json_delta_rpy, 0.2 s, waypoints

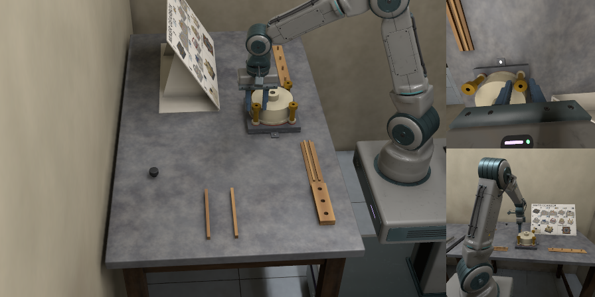R 485 -139 90, 0 0 -100, 100 2 0, 36. Base. Camera 657 1277 1161, -4 -75 -66, -100 5 0

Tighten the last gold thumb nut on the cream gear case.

{"arm": {"position": {"x": -0.2, "y": 0.0, "z": -0.2}, "rotation": {"roll": 0.0, "pitch": 0.0, "yaw": 1.0}}}
